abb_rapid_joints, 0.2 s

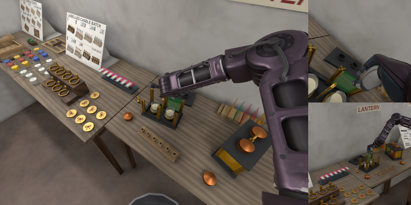R joints 105 14 -131 97 58 -70 126, 566 -66 123, 10 -4 -99, 87 -49 11, 5, tips 12 26 105, 13 51 105, 6 37 56, -8 35 50, -18 34 45. Torso joints 674. Base. Head 4 50. Camera 129 4 591, 64 5 -76, 7 -100 0
MoveAbsJ [105.0,13.5,-131.4,96.7,57.7,-70.2,126.1], vmax, fine, tool0;
g_MoveTo 5.0;
Set_thumb [12.3,26.5,104.6];
Set_index [13.0,51.5,105.0];
Set_middle [5.6,36.8,55.9];
Set_ring [-8.0,35.2,49.9];
Set_little [-18.3,34.4,45.0];
Set_torso [674.4];
Set_base [0.0,0.0,0.0];
Set_head [4.0,49.8];

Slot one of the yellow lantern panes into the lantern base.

MoveAbsJ [109.8,22.7,-131.5,103.4,54.0,-64.8,116.3], vmax, fine, tool0;
g_MoveTo 8.1;
Set_thumb [12.3,24.4,104.6];
Set_index [12.6,53.8,104.9];
Set_middle [5.6,36.8,59.9];
Set_ring [-8.0,35.2,52.9];
Set_little [-17.3,32.4,48.0];
Set_base [0.0,0.1,0.0];
